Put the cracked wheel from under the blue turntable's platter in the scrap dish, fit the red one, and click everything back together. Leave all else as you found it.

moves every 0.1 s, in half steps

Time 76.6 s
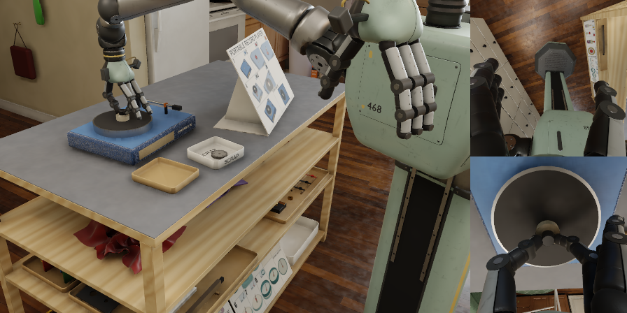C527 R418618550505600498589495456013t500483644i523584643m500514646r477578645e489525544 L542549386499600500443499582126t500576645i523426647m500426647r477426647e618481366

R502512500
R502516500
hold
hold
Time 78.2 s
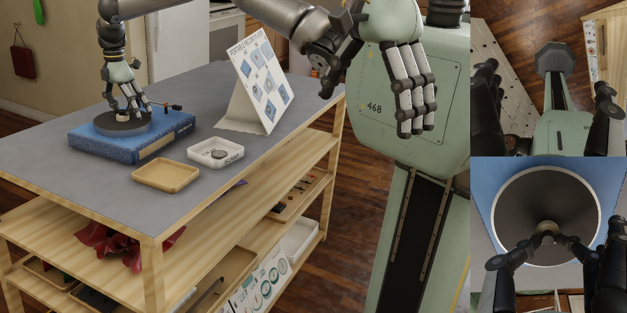C527 R417618550505600498589495456017t500481644i523584643m500516647r477578645e489524544 L542549386499600500443499582126t500576645i523426647m500426647r477426647e618482366

R504480501t500497500i500503498m500504500r500504498
R509460498t500492500i500510494m500509499r500511494
R522442490t500488501m500511500r500515491
R538436484t500487501i500510493m500512500r500515490
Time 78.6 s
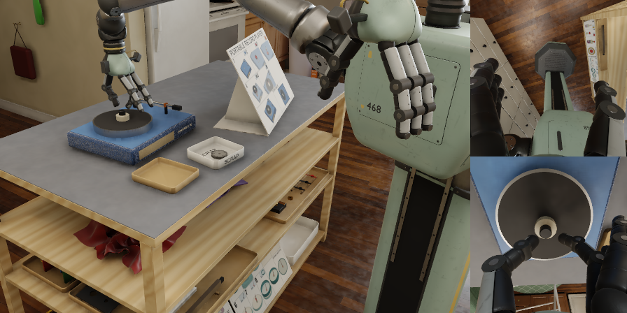C527 R419611549505600498589495456030t500475644i523590639m500523646r477587641e492520544 L542549386500600500443499582126t500576645i523426647m500426647r477426647e618481366

R556444477t500487500i500509493m500511500r500513491e544456524
R572454470t500487500i500508494m500511500e556456534
R576464469t500491500i500508494m500508500r500506495e559458531
R574468469t500495500r500504497e556462526
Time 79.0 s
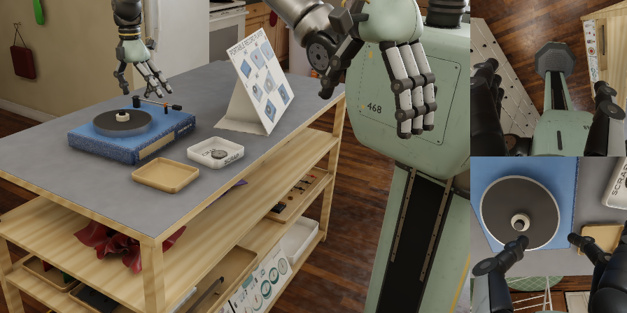C527 R432601543504600498590495456056t500462645i523600632m500536646r477599632e504511552 L542549386500600500443499582126t500576645i523426647m500426647r477426647e618482366

R563474472
R550480478i500502498e534480513
R529490490e516486501
hold
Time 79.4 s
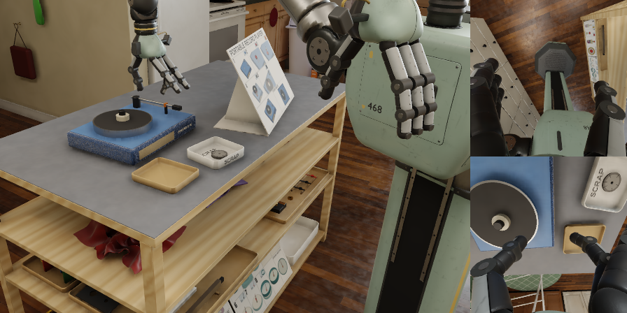C527 R443597539504600498590495456059t500460645i523601631m500537646r477603629e512506556 L543549386500600500443499582126t500576645i523426647m500426647r477426647e618482366

hold
R502498498
hold
hold
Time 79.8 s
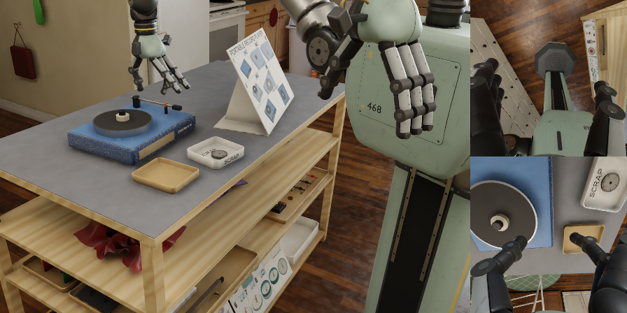C527 R443597539505600498589495456060t500460645i523601631m500537646r477602629e512506556 L542549386500600500443499582126t500576645i523426647m500426647r477426647e618482366

hold
hold
hold
hold
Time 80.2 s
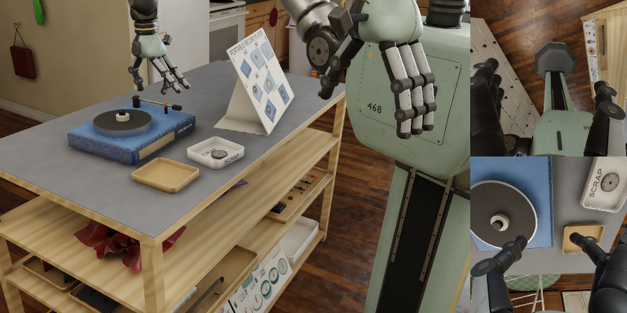C527 R443597539505600498589495456060t500460645i523601631m500537646r477602629e512506556 L542549386500600500443499582126t500576645i523426647m500426647r477426647e618482366

hold
hold
hold
hold
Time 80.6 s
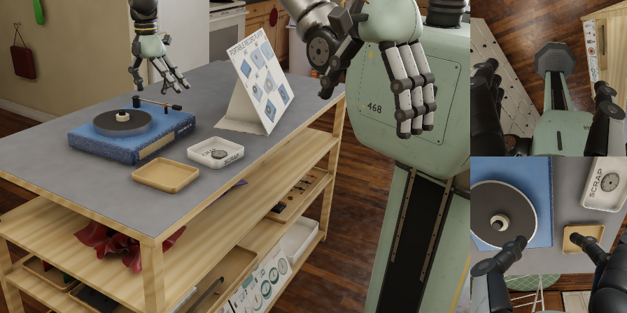C527 R443597539505600498589495456060t500460645i523601631m500537646r477602629e512506556 L542549386500600500443499582126t500576645i523426647m500426647r477426647e618482366

done
